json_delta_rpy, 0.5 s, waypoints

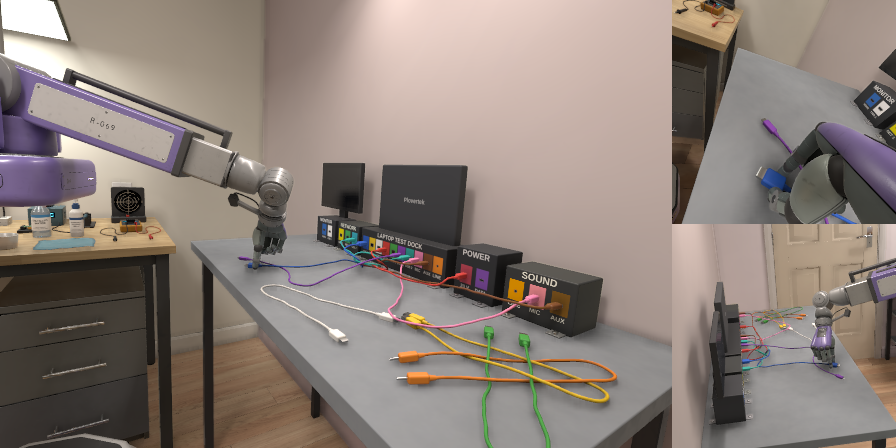R 529 -6 14, -22 2 -98, 31 95 -5, 0, tips 15 35 121, 16 63 122, 6 33 80, -8 30 72, -17 31 64. Base. Camera 405 -894 248, 35 93 -14, 94 -34 5

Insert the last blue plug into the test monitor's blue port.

{"arm": {"position": {"x": 4.1, "y": 11.3, "z": 16.0}, "rotation": {"roll": 0.0, "pitch": 0.1, "yaw": -0.1}, "thumb": {"thumb_x": 1.9, "thumb_y": 20.8, "thumb_z": -7.9}, "index": {"index_x": 4.0, "index_y": -23.2, "index_z": -7.0}, "middle": {"middle_x": 0.0, "middle_y": -1.9, "middle_z": -8.1}, "ring": {"ring_x": 0.2, "ring_y": -1.1, "ring_z": -7.7}, "little": {"little_x": 0.1, "little_y": -0.8, "little_z": -5.9}}, "base": {"forward": 0.0, "left": -0.1, "turn_left": 0.0}}
